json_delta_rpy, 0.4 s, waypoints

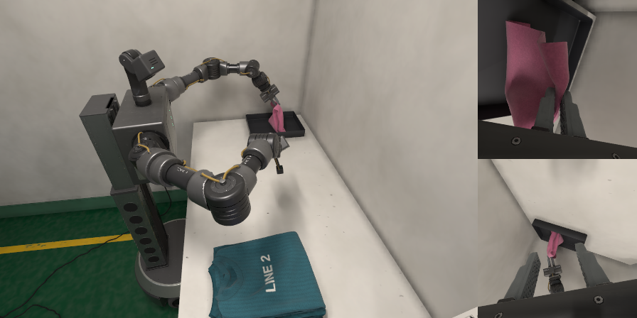R 555 -181 269, 38 70 -61, -86 2 -52, 49. L 764 406 180, 57 -2 -82, 82 -3 57, 9. Base. Camera 249 -970 875, 14 78 -61, 98 -20 -3

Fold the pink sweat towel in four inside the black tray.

{"right": {"position": {"x": -0.1, "y": 0.0, "z": 0.1}}, "left": {"position": {"x": 8.2, "y": -0.5, "z": 0.9}, "rotation": {"roll": -0.1, "pitch": -1.3, "yaw": 0.0}, "grip": 0.01}}
